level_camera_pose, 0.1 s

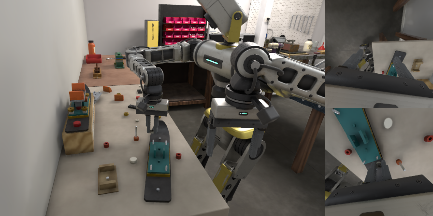R -24 428 720, 0 100 1, -99 0 13, 16. L 169 297 416, 0 100 0, -100 0 1, 88. Base. Camera 514, 1 42 91, 100 -3 0
R494607430500600501401500513016 L542574354500600500400500501088 B500500500

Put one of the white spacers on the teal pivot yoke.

R495609428500600500401500513000
